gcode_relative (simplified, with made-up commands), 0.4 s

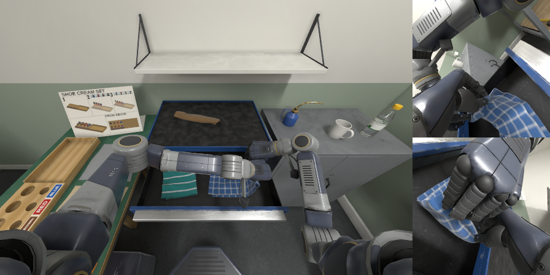R 503 -217 977, 42 4 -91, 0 100 5, 0, tips 16 39 126, 22 54 127, 3 50 127, -13 47 122, -27 49 109. L 403 -216 977, 37 -13 -92, 0 99 -14, 0, tips 14 -39 125, 22 -52 126, 4 -52 126, -13 -46 122, -28 -49 110. Base. Head 0 46. Camera 115 -2 1518, 70 0 -72, 0 -100 0

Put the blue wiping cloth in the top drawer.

T1 G91 G1 X-1.5 Y18.0 Z-0.5 A1.5 B0.7 C0.0 S0.0
T2 G91 G1 X-0.1 Y17.6 Z-0.3 A1.5 B0.0 C-0.1 S0.0
